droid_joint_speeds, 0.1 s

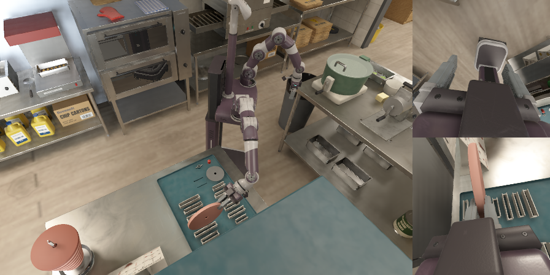R joints 75 56 20 47 105 -51 -72, 60 -848 235, -62 -60 -51, -70 71 1, 16. L joints 0 17 10 117 0 36 0, 397 187 229, 0 0 -100, 0 -100 0, 94. Torso joints 752. Base. Camera 144 -1420 1398, -17 65 -75, 97 25 0

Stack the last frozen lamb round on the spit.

[-0.01, -0.01, -0.05, 0.00, 0.05, -0.03, -0.07, 1.00, 0.00, 0.00, 0.00, 0.00, 0.00, 0.00, 0.00, 0.00, 0.000, 0.000, 0.000, 0.00]
